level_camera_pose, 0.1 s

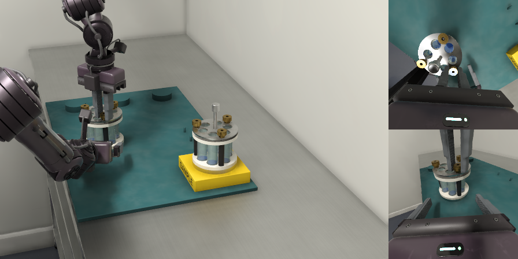R -240 698 1325, 5 35 94, 100 1 -5, 110. L -220 631 1367, 0 100 0, 85 0 -53, 20. Base. Camera 748, 0 44 90, 100 0 0
R440675581505535594600501495110 L445658592500600500585500447020 B500500500

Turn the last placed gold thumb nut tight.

R440674581 L445658592500600500552500415000
